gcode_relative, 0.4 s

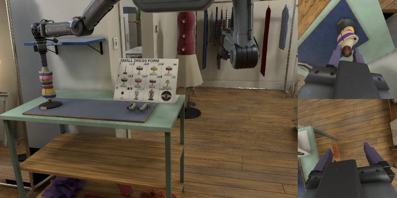R 429 -220 1048, 50 0 -87, 0 -100 0, 94. L 222 855 1083, 1 1 -100, 73 68 2, 38. Base. Camera -1108 -213 1327, 91 28 -30, 28 -96 -4

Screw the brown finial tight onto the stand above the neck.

T2 G91 G1 X0.0 Y-0.1 Z0.0 A0.3 B-0.2 C9.3 S0.3
